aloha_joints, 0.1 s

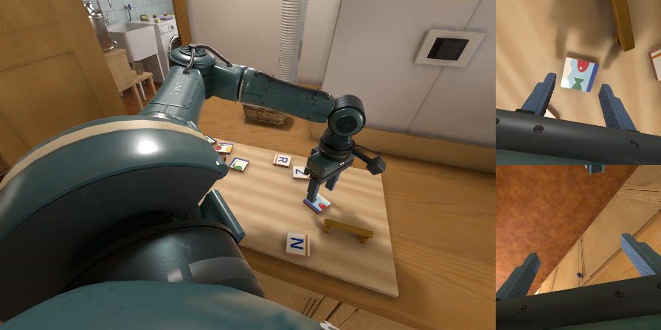R joints 136 69 -94 122 -54 113 -120, 291 -287 1223, 0 0 -100, 0 100 0, 110. L joints 98 65 -106 113 89 -80 143, 413 297 965, 0 0 -100, -100 -9 0, 59. Torso joints 435. Base. Head 60 41. Camera 72 73 1371, 38 65 -66, 86 -50 0
[1.706, 1.132, -1.856, 1.968, 1.561, -1.400, 2.493, 0.54, 2.369, 1.210, -1.637, 2.123, -0.939, 1.979, -2.103, 1.00, 0.435, 0.000, 0.000, 0.000, 1.044, 0.719]

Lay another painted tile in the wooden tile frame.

[1.652, 1.122, -1.874, 1.956, 1.517, -1.348, 2.498, 0.54, 2.369, 1.211, -1.636, 2.124, -0.939, 1.980, -2.103, 1.00, 0.435, 0.000, 0.000, 0.000, 1.041, 0.719]
